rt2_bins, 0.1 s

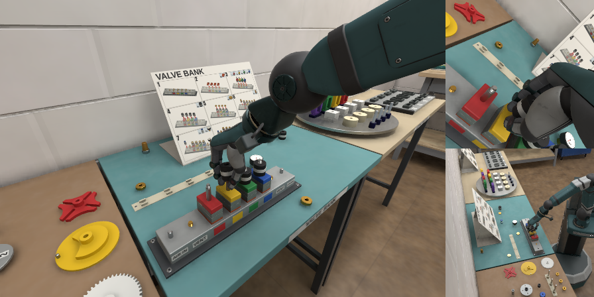R 323 -394 99, 3 1 -100, 48 -87 1, 8, tips 16 34 123, 23 55 125, 7 59 124. Base. Camera 399 -56 360, -17 -86 -47, -98 21 -2

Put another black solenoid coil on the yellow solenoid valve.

0 128 128 128 128 128 128 238 128 125 128 128 130 128 128 130 128 128 128 128
